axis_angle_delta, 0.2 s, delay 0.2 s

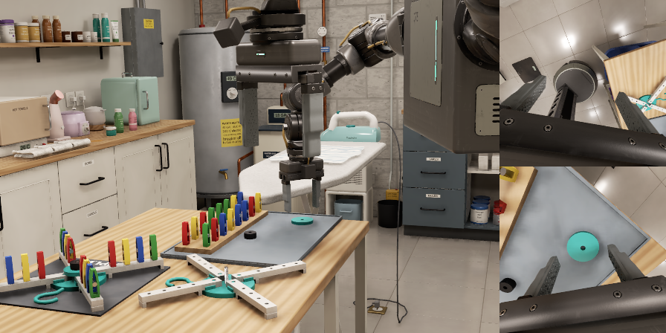R 309 -600 56, 0 0 -100, -88 -48 0, 76. L 383 312 355, 0 0 -100, 60 -80 0, 110. Base. Camera 400 1124 469, 2 -98 -17, -100 -2 -3

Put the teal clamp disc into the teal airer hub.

right position: 0.0 0.0 -2.2
left position: 0.0 0.0 0.0
